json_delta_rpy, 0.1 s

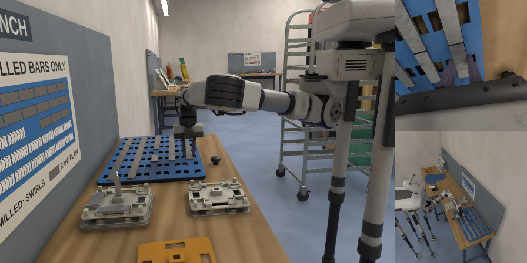R 683 -105 21, 0 0 -100, -96 -26 0, 24. Base. Camera 462 926 377, 17 -95 -24, -99 -17 -3

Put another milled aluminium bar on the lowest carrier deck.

{"arm": {"position": {"x": 0.3, "y": 2.2, "z": 7.0}, "rotation": {"roll": 0.0, "pitch": 0.0, "yaw": 0.5}, "grip": 0.13}}
